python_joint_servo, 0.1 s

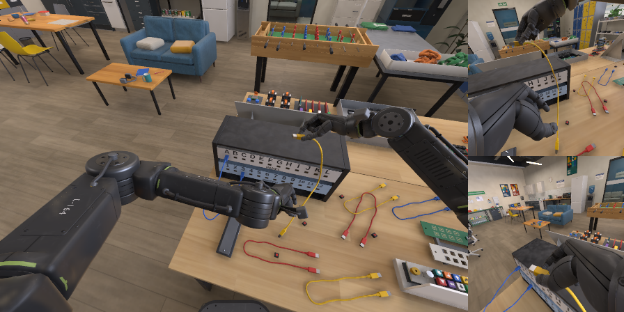R joints 39 59 -31 103 94 -54 32, 540 -206 376, -10 74 -67, 99 14 0, 3, tips 13 29 104, 13 51 105, 5 38 52, -9 36 47, -18 35 43. L joints 69 12 -96 118 25 -66 112, 366 -167 268, -14 -51 -85, -97 26 1, 13, tips 13 -22 104, 13 -58 106, 5 -37 63, -8 -34 56, -18 -33 50. Torso joints 924. Base. Head 0 48. Camera 133 -2 742, 67 0 -75, 0 -100 0
right.servo_j([0.677, 1.024, -0.541, 1.798, 1.641, -0.936, 0.559])
right.gripper.move(0.003)
right.move_thumb(0.013, 0.029, 0.104)
right.move_index(0.013, 0.051, 0.105)
right.move_middle(0.005, 0.038, 0.052)
right.move_ring(-0.009, 0.036, 0.047)
right.move_little(-0.018, 0.035, 0.043)
left.servo_j([1.210, 0.213, -1.681, 2.057, 0.441, -1.157, 1.954])
left.gripper.move(0.013)
left.move_thumb(0.013, -0.022, 0.104)
left.move_index(0.013, -0.058, 0.106)
left.move_middle(0.005, -0.037, 0.063)
left.move_ring(-0.008, -0.034, 0.056)
left.move_little(-0.018, -0.033, 0.050)
torso.move(0.924)
base.move(0.000, 0.000, 0.000)
head.move(-0.001, 0.839)

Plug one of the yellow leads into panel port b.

right.servo_j([0.570, 1.081, -0.520, 1.775, 1.728, -0.875, 0.425])
right.gripper.move(0.000)
right.move_thumb(0.013, 0.040, 0.100)
right.move_index(0.015, 0.041, 0.102)
right.move_ring(-0.009, 0.035, 0.048)
left.servo_j([1.210, 0.214, -1.681, 2.057, 0.440, -1.156, 1.954])
left.move_thumb(0.013, -0.021, 0.104)
left.move_middle(0.005, -0.037, 0.062)
left.move_ring(-0.008, -0.033, 0.055)
left.move_little(-0.018, -0.033, 0.049)
